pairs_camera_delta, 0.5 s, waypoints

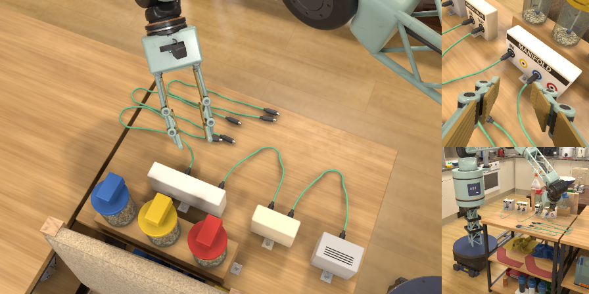R -65 -30 1074, 21 92 32, -96 26 -10, 56. Base. Camera 1795, -3 -44 -90

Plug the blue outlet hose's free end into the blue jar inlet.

position x=-2 y=-17 z=+16 rotation rx=-0.4 ry=-14.7 rz=-30.4 grip=-1 | base forward=+0 left=+0 turn_left=+0.0
